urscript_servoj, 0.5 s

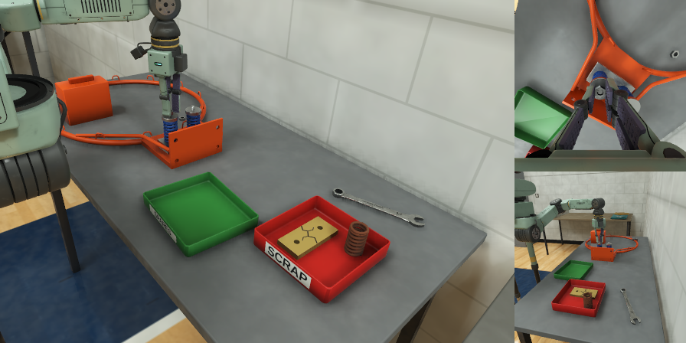R joints -90 110 81 108 69 92 -145, 611 242 133, 0 0 -100, 83 56 0, 17. Torso joints 609. Base. Camera 150 -565 536, 59 60 -54, 74 -67 7
servoj([-1.5661, 1.9129, 1.4114, 1.8911, 1.1992, 1.6046, -2.5262])
rq_move(220)
set_torso([0.609])
set_base([0.000, 0.000, 0.0000])

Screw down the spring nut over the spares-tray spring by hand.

servoj([-1.5561, 1.8544, 1.3712, 1.8915, 1.2394, 1.6597, -2.1182])
rq_move(232)
set_base([0.000, 0.000, -0.0004])
